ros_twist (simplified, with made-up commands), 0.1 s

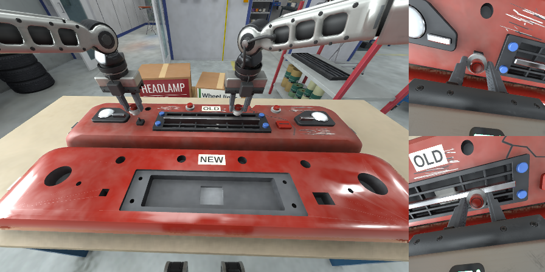R 537 -117 72, 13 -1 -99, -2 -100 1, 37. L 540 247 71, 10 0 -99, -3 -100 0, 37. Base. Head 0 45. Camera 122 0 349, 71 0 -71, 0 -100 0

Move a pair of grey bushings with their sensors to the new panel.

right_twist: {linear: {x: -0.232, y: -0.002, z: -0.003}, angular: {x: 0.00, y: 0.00, z: 0.00}}
right_gripper: {position: 0.000}
left_twist: {linear: {x: -0.238, y: 0.007, z: -0.007}, angular: {x: 0.00, y: 0.00, z: 0.00}}
left_gripper: {position: 0.027}
cmd_vel: {linear: {x: 0.000, y: 0.000}, angular: {z: 0.00}}
head: {pan: 0.00, tilt: 0.00}
